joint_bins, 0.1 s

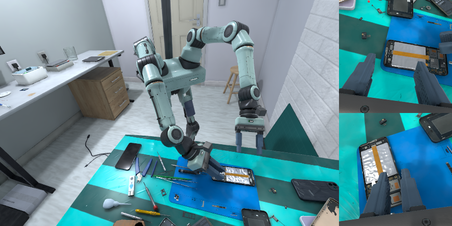R joints 9 76 -8 46 59 39 77, 658 -140 48, 52 57 -64, 71 -70 -5, 20. L joints -3 69 2 68 91 9 52, 647 -1 84, 62 -45 -65, -58 -81 1, 60. Torso joints 335. Camera 908 -397 570, -76 27 -58, 39 92 -9

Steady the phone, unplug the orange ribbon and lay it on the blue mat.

127 131 126 121 125 135 130 54 128 128 128 128 128 128 129 163 128
